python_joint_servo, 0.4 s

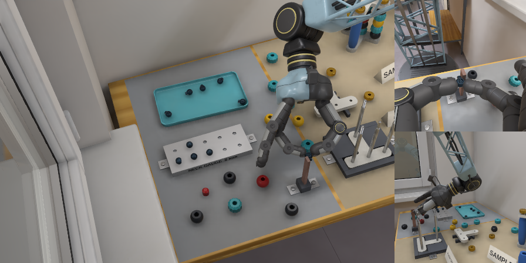R joints 20 62 46 97 -6 88 -47, 501 188 877, -86 17 -47, 20 98 0, 7, tips 0 -16 158, 30 95 176, 0 14 161, -30 94 177. Torso joints 448. Base. Camera -47 462 1715, 62 -6 -78, -19 -98 -8
arm.servo_j([0.354, 1.082, 0.811, 1.699, -0.099, 1.538, -0.822])
arm.gripper.move(0.007)
arm.move_thumb(0.000, -0.016, 0.158)
arm.move_index(0.030, 0.095, 0.176)
arm.move_middle(0.000, 0.014, 0.161)
arm.move_ring(-0.030, 0.094, 0.177)
torso.move(0.448)
base.move(0.000, 0.000, 0.000)

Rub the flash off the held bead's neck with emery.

arm.servo_j([0.349, 1.118, 0.805, 1.693, -0.122, 1.517, -0.821])
arm.gripper.move(0.000)
arm.move_thumb(0.000, -0.007, 0.152)
arm.move_middle(0.000, -0.003, 0.151)
